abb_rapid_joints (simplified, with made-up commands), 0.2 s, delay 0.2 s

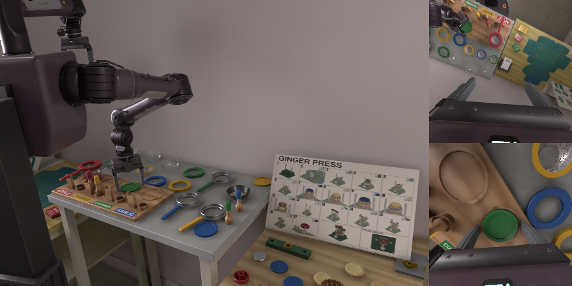R joints 77 27 -111 104 -66 -18 123, 370 -86 32, -1 -1 -100, 67 -74 0, 92. L joints 143 6 -146 62 -85 65 121, 567 186 496, 0 0 -100, 0 100 0, 110. Torso joints 915. Base. Camera -748 -776 636, 91 26 -33, 25 -97 -7
T_ROB_R: MoveAbsJ [76.8,27.4,-111.1,103.8,-66.4,-17.7,122.8], v10, fine, tool0;
T_ROB_R: g_MoveTo 91.6;
T_ROB_L: MoveAbsJ [142.8,6.4,-145.5,62.3,-85.0,65.2,121.0], v10, fine, tool0;
T_ROB_L: g_MoveTo 110.0;
Set_torso [915.3];
Set_base [0.0,0.0,0.0];

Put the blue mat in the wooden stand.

T_ROB_R: MoveAbsJ [82.8,35.8,-109.4,116.3,-71.4,-15.6,126.8], v300, fine, tool0;
T_ROB_L: MoveAbsJ [142.9,6.5,-145.3,62.5,-85.0,65.0,121.2], v10, fine, tool0;
Set_base [0.1,0.0,0.0];
